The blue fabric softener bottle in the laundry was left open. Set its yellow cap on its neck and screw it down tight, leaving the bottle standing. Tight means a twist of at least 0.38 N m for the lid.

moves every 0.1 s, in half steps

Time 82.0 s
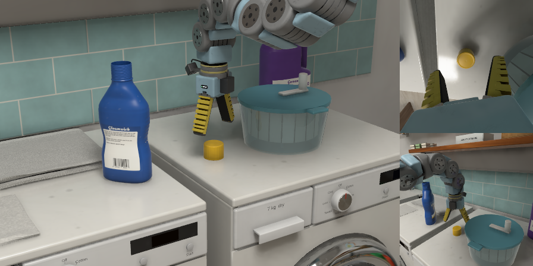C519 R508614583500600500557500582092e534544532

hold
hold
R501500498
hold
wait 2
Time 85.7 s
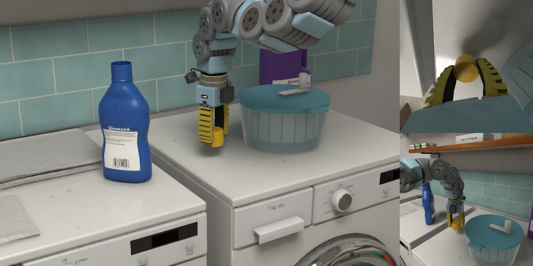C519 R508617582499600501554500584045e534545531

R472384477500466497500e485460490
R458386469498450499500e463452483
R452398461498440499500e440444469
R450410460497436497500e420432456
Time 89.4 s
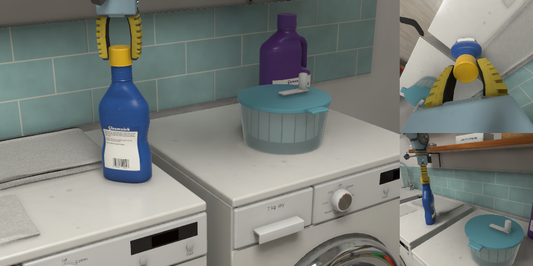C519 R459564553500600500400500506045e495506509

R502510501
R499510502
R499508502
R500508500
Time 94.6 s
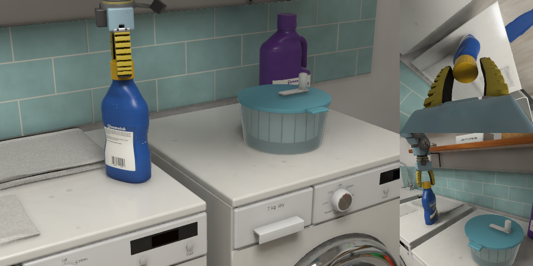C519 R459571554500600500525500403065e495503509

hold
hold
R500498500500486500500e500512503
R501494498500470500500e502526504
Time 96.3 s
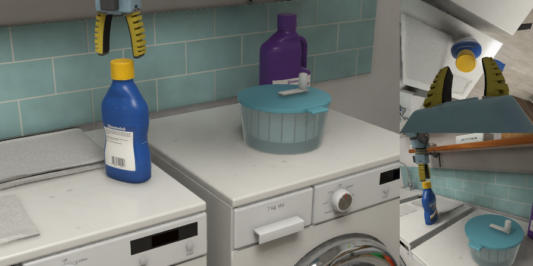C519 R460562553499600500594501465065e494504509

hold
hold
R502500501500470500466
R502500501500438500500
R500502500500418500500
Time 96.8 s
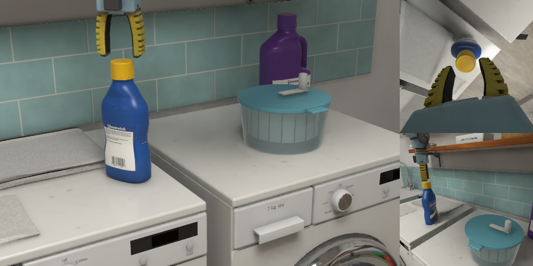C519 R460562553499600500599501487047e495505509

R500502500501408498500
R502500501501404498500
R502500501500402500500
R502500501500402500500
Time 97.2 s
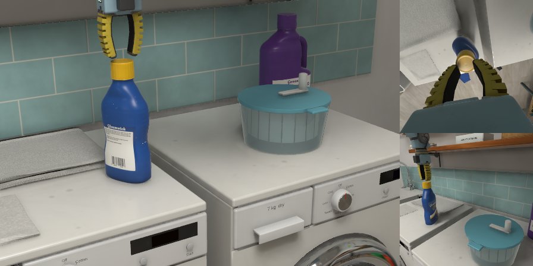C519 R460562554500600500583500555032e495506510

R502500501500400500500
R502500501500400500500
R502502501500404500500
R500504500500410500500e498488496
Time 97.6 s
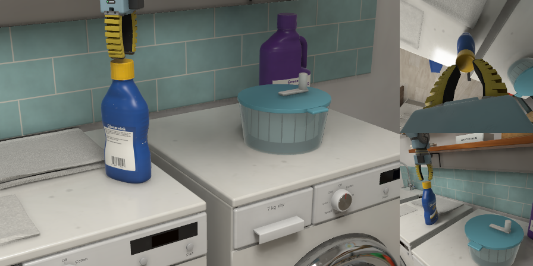C519 R460562554500600500532500595032e495506510

R500508500501420498500e498484493
R500508500500438500500e498492499
R500504500500460500500e502506501
R499500502500480500500
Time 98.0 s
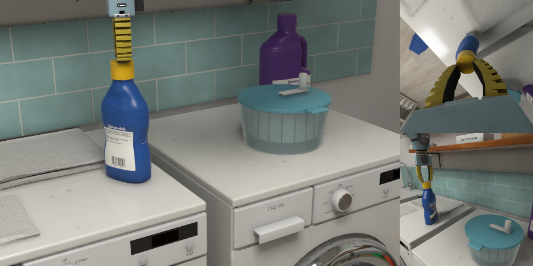C519 R460564554500600500476500597032e495505509

hold
hold
hold
R500504500
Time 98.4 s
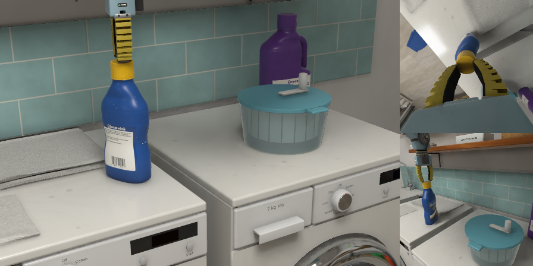C519 R460564554500600500473500596032e495505510

R500510500
R500512500
R501514498
R501516498
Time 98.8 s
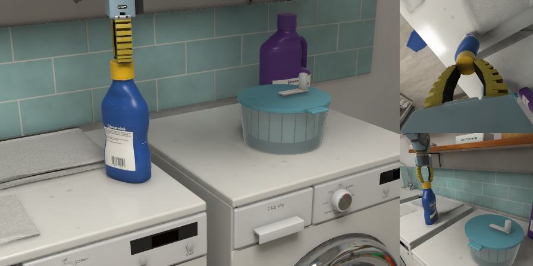C519 R460565554500600500473500596033e495506510

R501518498500500500497
R501518498500510500506
R501518498500526500500
R501518498500538500500
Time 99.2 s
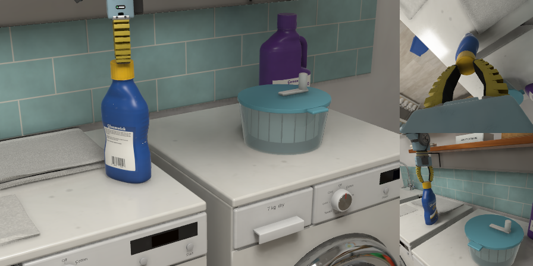C519 R460565554500600500486500599032e495506510

R503520500500542500500
R502518501500542500500
R504518501501542498500
R504520501501544498500
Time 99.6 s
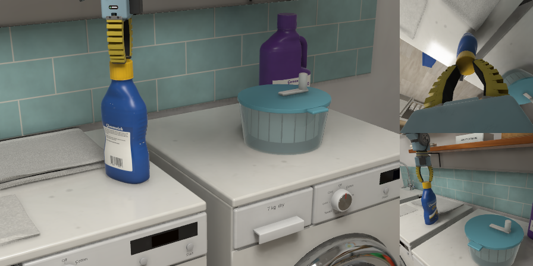C519 R460565554500600500516500599032e495505509

R506520499500544500500
R506518499500544500500
R507520501501544498500
R506520499501544498500
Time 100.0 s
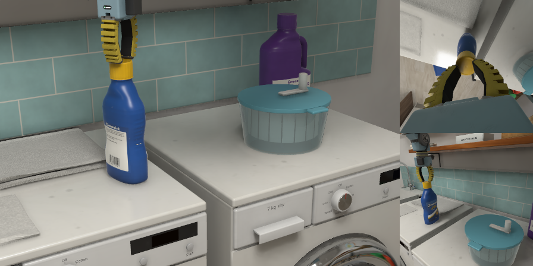C519 R459565554499600500546500589031e495504509

R508520499498544499500
R507520498498544499500
R507522498500544497500
R507522498501544498500
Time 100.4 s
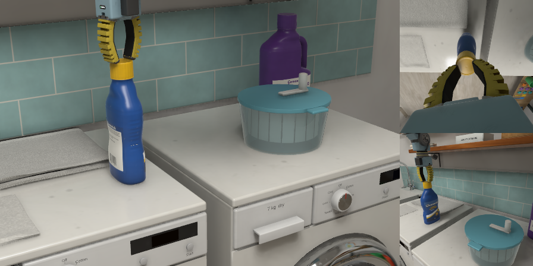C519 R459565554500600500571500570031e495503509

R507522498500542500500
R508522496498542499500
R507520498498544499500
R507520498501544498500
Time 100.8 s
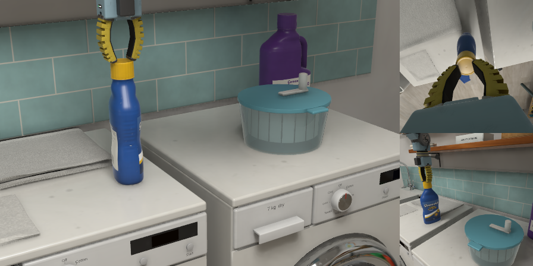C519 R460565554499600500589500545030e495502509

R505522497501544498500
R505522497498544499500
R505520497498544499500
R507522498500544500500
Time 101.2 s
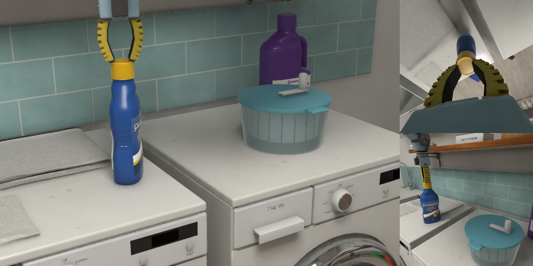C519 R459565554500600500599500514030e494502509

R507522498500542500500
R507520498500542500500
R505522497500544497500
R505522497500544497500
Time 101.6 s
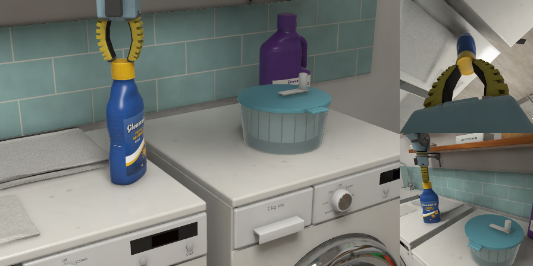C519 R459565554500600500599500483030e494501509

R506522499500542500500
R507522498500534500500
hold
hold
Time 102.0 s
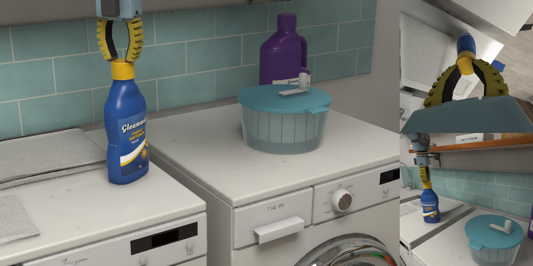C519 R459565554499600500594501466030e495501508

hold
R507522498500512497500
R507522498500528497500
R507522498500540500500
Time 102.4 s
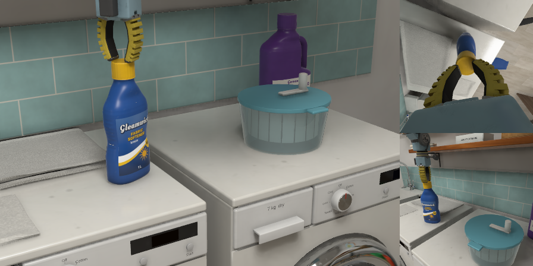C519 R460565554500600500589500454030e494501509

R505522497500544500500
R505522497498542499500
R505522497498542499500
R507522498501544498500
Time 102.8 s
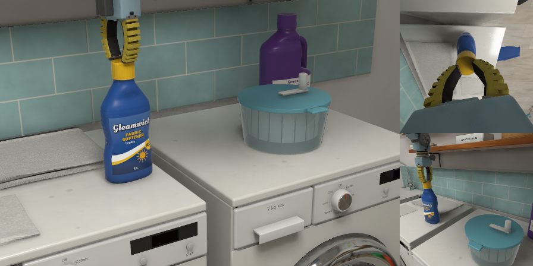C519 R459565554499600500570500429030e494501509

R508522496501544498500
R508522496498544499500
R507522498498542499500
R505522497498532499500
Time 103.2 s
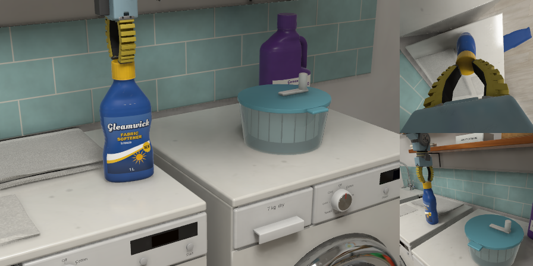C519 R459565554500600500546500411030e494500509

R507522498500518500500
hold
R508522496
R508522496500502497500
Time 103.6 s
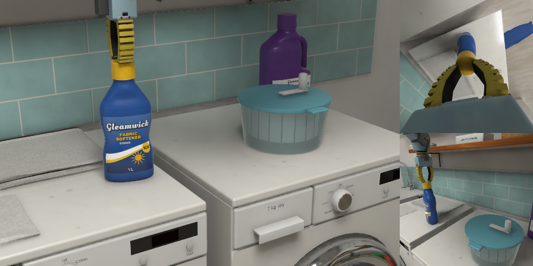C519 R459565554499600500542501409030e495500508

hold
hold
R507494498498502499540e499504502
R507486498e499512502
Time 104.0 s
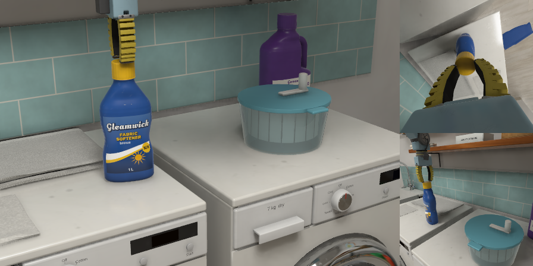C519 R460564554500600500542500409047e494500508

R500490500e502514501
Re500502500
hold
hold
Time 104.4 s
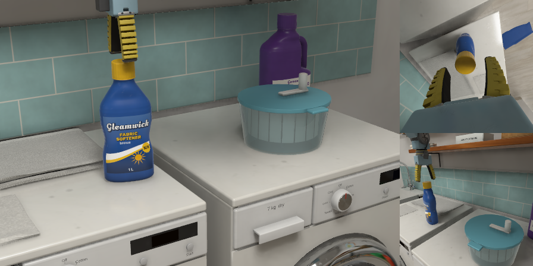C519 R460563554500600500541500409073e494502508

hold
R499510502
R500522503e507524508
R500532503e512540510
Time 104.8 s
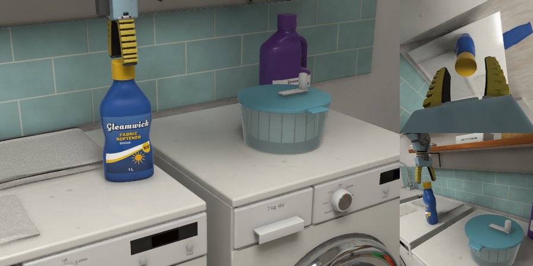C519 R460566554500600500541500409073e495504509

R499534502e512532507
R500530500e507518503
R500522500
R501512498
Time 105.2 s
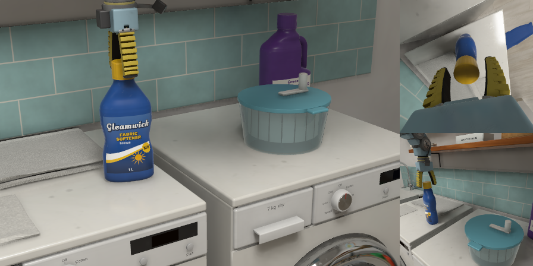C519 R460572554500600500541500409073e496509511

hold
hold
hold
R500500500500500500460
R500500500500500500460
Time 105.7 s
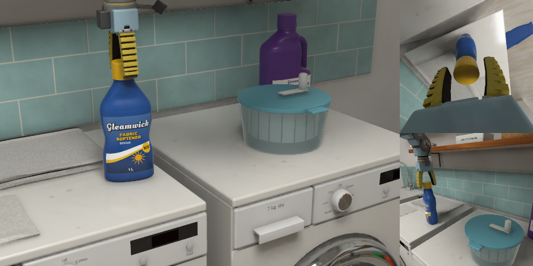C519 R460572554500600500541500409071e496509511

R500502500500500500460
R500502500500500500460
R500502500500500500490
R500502500500500500490
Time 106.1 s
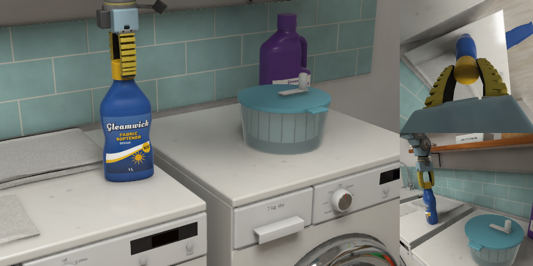C519 R460572554500600500541500409044e496509511

R500502500500500500490
R500502500500500500490
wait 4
R500502500500486500500
R500500500500470500500
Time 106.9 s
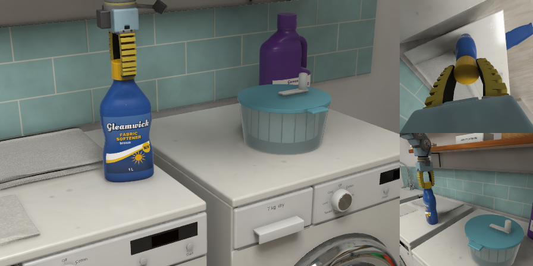C519 R460572554500600500545500411044e496509511

R501500498500458500500
R500498500500446500500
R500498500500432500500e500494497
R499498502500424500500
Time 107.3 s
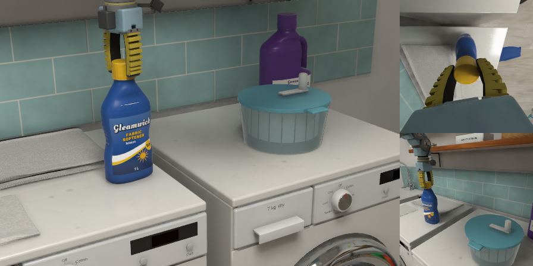C519 R460572554500600500577500436044e497510511

R500498500500420500500e500500500
R500498500500420500500
R498498499500420500500e500494497
R499498502500418500500
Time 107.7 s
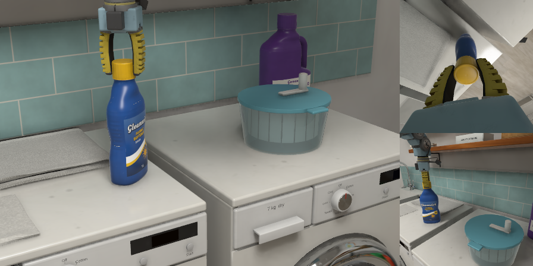C519 R460572554500600500599500484044e497510511

R499498502500418500500e502504501
R500498500500420500500e500498497
R500498500500420500500e498490496
R500498500500418500500
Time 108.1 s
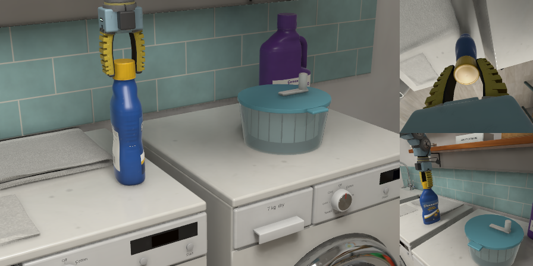C519 R460572554500600500586500551044e497510511

R500498500500418500500e500502500
R498498499500422500500e497494497
R499500502500430500500
R500500500500440500500
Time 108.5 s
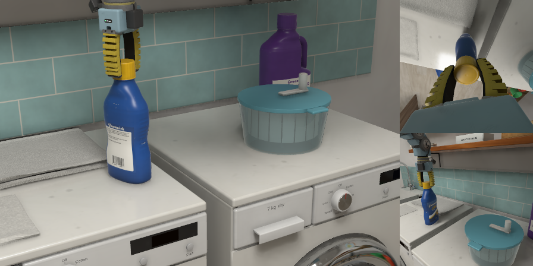C519 R460572554500600500544500590044e497510511

R500502500500452500500
R500502500500464500500
R500502500500480500500e501500498
hold
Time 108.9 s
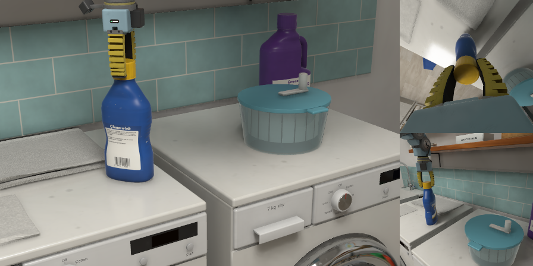C519 R460572554500600500518500598044e497511511

hold
R500502500500500500540
R500502500500500500540
R500502500500500500540
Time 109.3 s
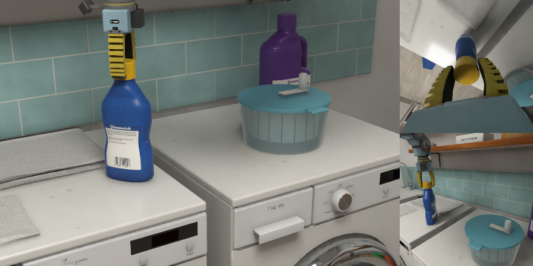C519 R460572554500600500517500599060e497511511

R500500500500500500532
hold
hold
R498498499499502502500
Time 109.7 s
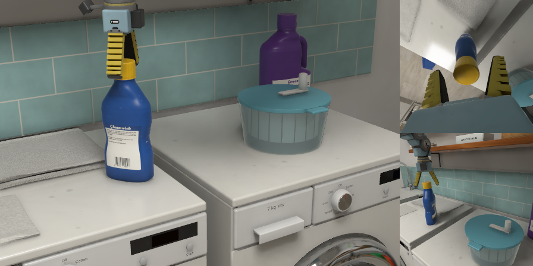C519 R460572554500600500517500599092e497511511

R498482499499504502500
R500466500500508503500
R497460500504518514500
R496464502509526530500
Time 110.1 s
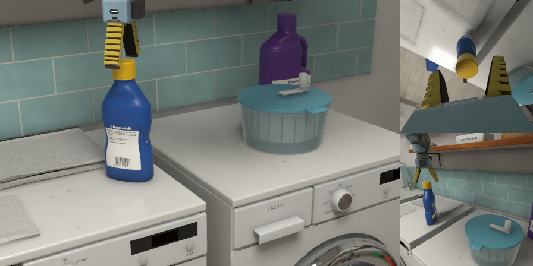C519 R460566554495600501524500597092e498508509

R499484502514526543500e568498442
R503504503519524549500e601534442
R503514503521520550500e622560454
R502516504522512549500e627566467
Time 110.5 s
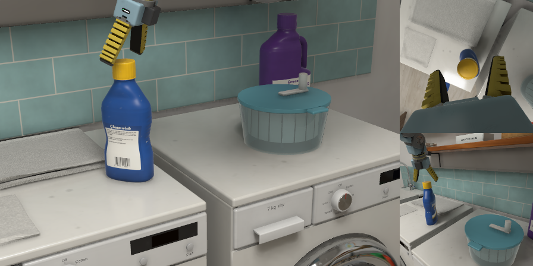C519 R460565554463592516541501591092e516514498

R500518503523508547500e630570476
R499518502525508549500e632574486
R500518500525506549500e632576496
R503518497523506544500e617568502
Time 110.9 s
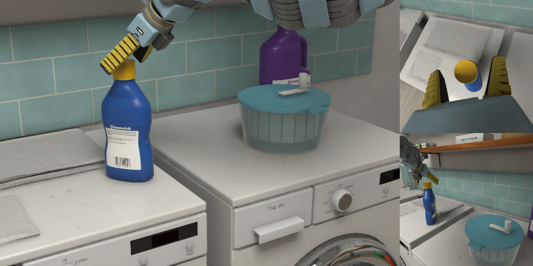C519 R459569555437570533545500589092e542529496

R505516497519504536500e585550500
R503510497514502527500
hold
hold
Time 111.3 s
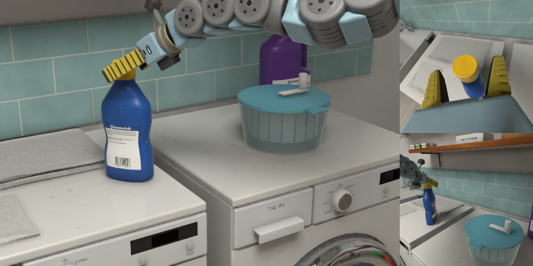C519 R460571554426554540547499588092e554536495

R499498502500500503500
hold
hold
R502500501500500500460
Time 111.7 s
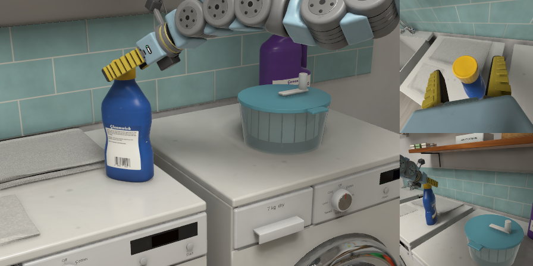C519 R460571555425553540547500588092e555536495

R502500501500500500460
R500500500500500500460
R500500500500500500460
R500500500500500500460
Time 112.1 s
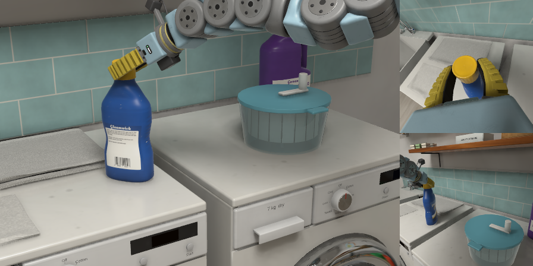C519 R460571555425553540547500588047e555536495

R500502500500500500490
R500502500500500500490
R500502500500500500490
R500502500500500500490
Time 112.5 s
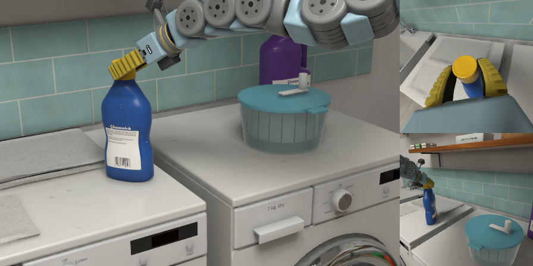C519 R460571555425553540547500588047e555536495

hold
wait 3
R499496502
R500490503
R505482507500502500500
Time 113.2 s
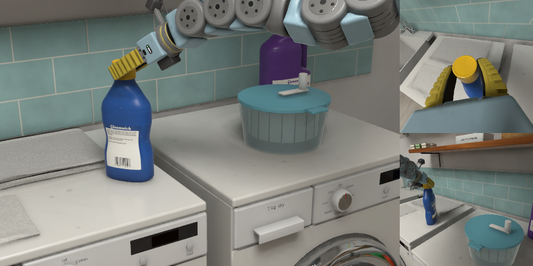C519 R460571555425553540547500588047e555536495

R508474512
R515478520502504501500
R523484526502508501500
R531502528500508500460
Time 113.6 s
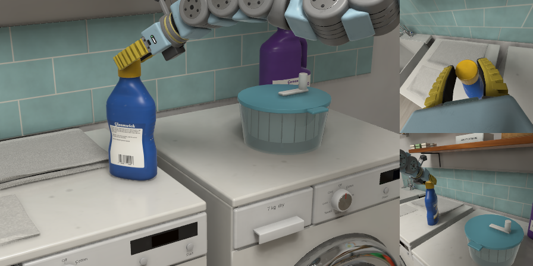C519 R463566559427553543550500586048e556534495

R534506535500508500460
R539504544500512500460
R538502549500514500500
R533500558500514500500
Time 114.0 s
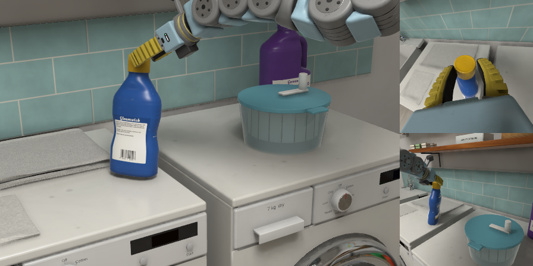C519 R471567568430553548557500582048e559535498

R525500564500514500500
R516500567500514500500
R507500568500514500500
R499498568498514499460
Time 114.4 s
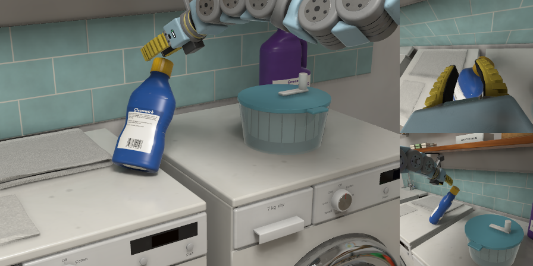C519 R475567582435552555565500576033e555539504

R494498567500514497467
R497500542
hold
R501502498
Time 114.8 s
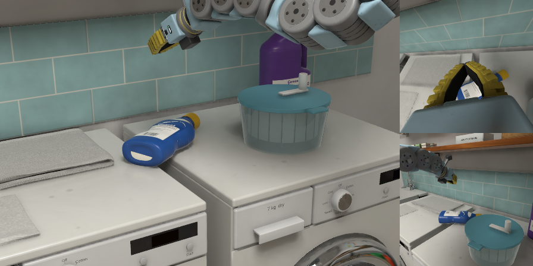C519 R475567592440553559570500572000e549540508

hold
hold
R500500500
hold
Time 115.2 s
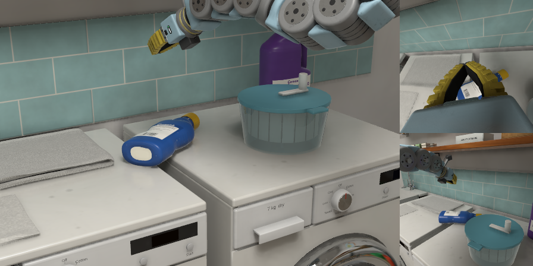C519 R475567592440553559570500572000e549540508

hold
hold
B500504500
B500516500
